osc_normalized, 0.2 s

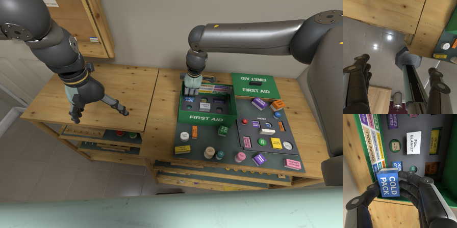R 638 -125 977, 20 -4 -98, -97 16 -20, 37, tips 0 -51 146, 23 4 144, 0 4 144, -23 4 144. L 409 211 1141, 0 0 -100, 0 -100 0, 126, tips 0 76 145, 23 -74 147, 0 -74 147, -23 -74 147. Base. Camera 127 -2 1549, 55 -3 -84, -5 -100 0

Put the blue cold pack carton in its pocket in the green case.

[-0.004, 0.000, -0.173, 0.000, 0.000, 0.000, 0.64, 0.000, 0.000, 0.000, 0.000, 0.000, 0.000, 0.000, 0.000, 0.000, 0.000, 0.000, 0.000, 0.000, 0.000, 0.000, 0.000, 0.000, 0.000, -1.00, 0.000, 0.000, 0.000, 0.000, 0.000, 0.000, 0.000, 0.000, 0.000, 0.000, 0.000, 0.000, 0.000, 0.000, 0.000]
